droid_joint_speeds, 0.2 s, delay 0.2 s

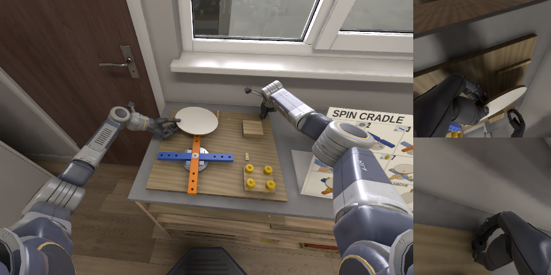R joints 18 76 -85 29 50 -54 52, 746 -291 36, 0 0 -100, 87 -50 0, 25, tips 15 27 124, 24 66 125, 6 67 125, -10 41 57, -22 41 52. L joints 40 55 -64 56 100 -66 105, 639 130 90, 34 -94 5, -1 5 100, 1, tips 14 -40 124, 23 -56 125, 4 -55 125, -10 -43 56, -22 -42 51. Torso joints 607. Base. Head 0 50. Camera 113 0 604, 65 0 -76, 0 -100 0

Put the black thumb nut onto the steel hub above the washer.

[0.39, 0.19, -0.19, 0.86, 0.08, -0.33, 0.22, 0.90, 0.000, 0.000, 0.000, 0.000, 0.000, 0.000, 0.000, 0.000, 0.000, 0.001, 0.010, -0.005, 0.000, 0.000, 0.000, 0.00, 0.00, 0.00, 0.00, 0.00, 0.00, 0.00, 1.00, 0.000, 0.000, 0.000, 0.000, 0.000, 0.000, 0.000, 0.000, 0.000, 0.000, 0.000, 0.000, 0.000, 0.000, 0.000, 0.001, 0.000, 0.000, 0.00, 0.00, 0.00]
